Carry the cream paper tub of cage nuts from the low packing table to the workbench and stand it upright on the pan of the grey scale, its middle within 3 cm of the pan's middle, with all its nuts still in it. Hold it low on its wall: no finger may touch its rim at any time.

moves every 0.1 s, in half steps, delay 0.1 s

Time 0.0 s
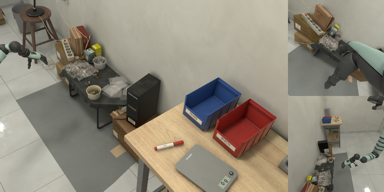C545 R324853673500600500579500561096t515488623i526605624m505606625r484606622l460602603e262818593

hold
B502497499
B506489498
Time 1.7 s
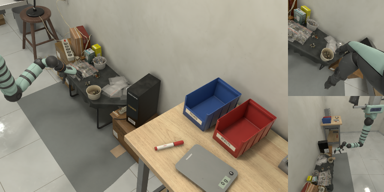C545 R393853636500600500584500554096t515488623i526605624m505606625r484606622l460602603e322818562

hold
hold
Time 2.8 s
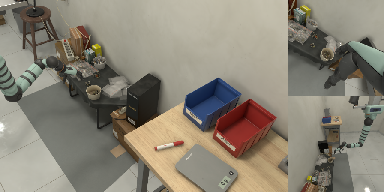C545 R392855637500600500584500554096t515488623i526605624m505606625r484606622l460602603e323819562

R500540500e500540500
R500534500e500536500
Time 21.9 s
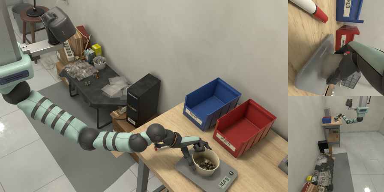C545 R568765421559557443570500572086t513496625i525595627m505600626r488543556l472540551e451768446

R497502500t500501500i500502499m500501500
R499500502t500501501m500501501
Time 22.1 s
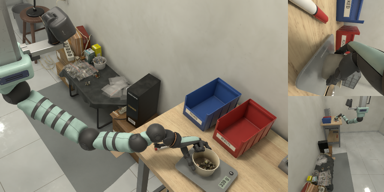C545 R568766421559557443570500572088t513495625i525596627m505601626r488543556l472540551e451768446

R495498506t501498500i500501500m500502501
R488494509m500502500
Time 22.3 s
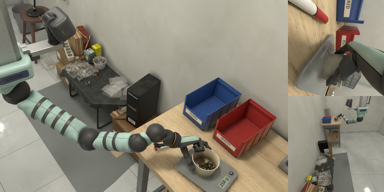C545 R568766422559557443570500572090t513494624i525595627m505602627r488543556l472540551e451768446

R481486516
R474478525t500498499i500504499r500499502l500499502
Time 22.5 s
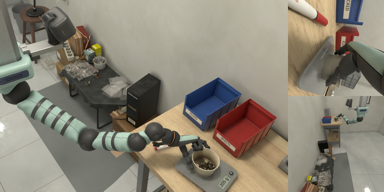C545 R566765423559557443570500572091t514493625i525596627m505603627r488543556l472540551e451769446

R468466533t501496499i501506498m500502499r500499505l500499504
R464452538t501495499i501507498r500498508l500499504
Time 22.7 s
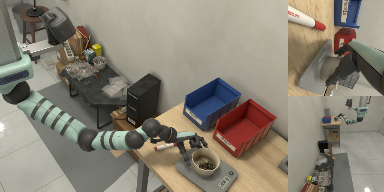C545 R563762426559557443570500572093t514493624i525598627m505604627r488542557l472540552e450771446

R463444537i501506498m500502499r500498506l500499505
R465442534r500499505l500499504
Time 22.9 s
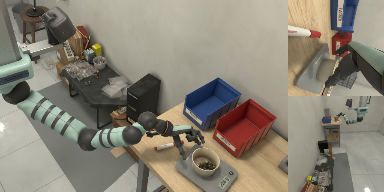C545 R558756430559557443570500572096t515489623i525601626m505605626r489541562l473539554e450771447

R470446530t500499500i500503499r500500503l500499504
R476456525i500503499
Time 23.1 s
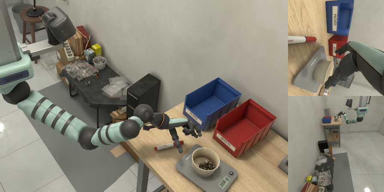C545 R554750434559557443570500572096t515489623i526602625m505606626r489540564l473538557e451768446

R482470517
R492486507
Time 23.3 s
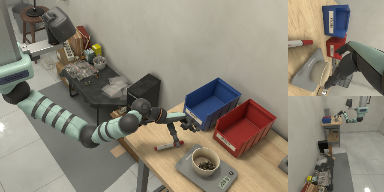C545 R552746436559557443570500572096t515488623i526604625m505606625r489540566l473538559e453764446

hold
hold
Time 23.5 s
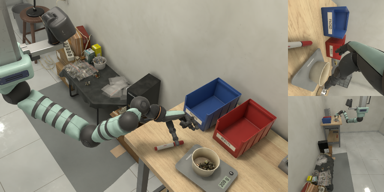C545 R551745437559557443570500572096t515488623i526604625m505606625r489540566l473538559e453762446

hold
hold
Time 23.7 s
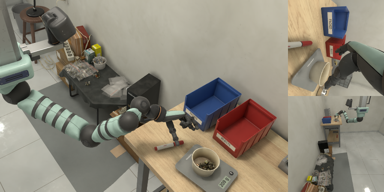C545 R552745437559557443570500572096t515488623i526604625m505606625r489540566l473538559e453762445

hold
hold
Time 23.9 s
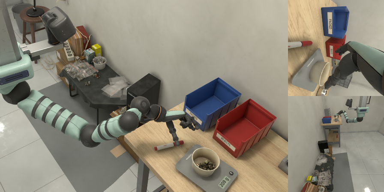C545 R552745437559557443570500572096t515488623i526604625m505606625r489540566l473538559e453762445

hold
hold
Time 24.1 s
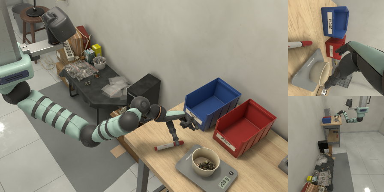C545 R552745437559557443570500572096t515488623i526604625m505606625r489540566l473538559e453762445

hold
hold
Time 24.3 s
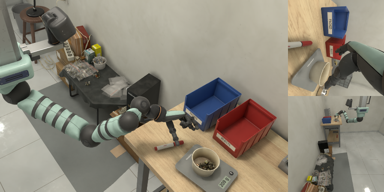C545 R552745437559557443570500572096t515488623i526604625m505606625r489540566l473538559e453762445

done
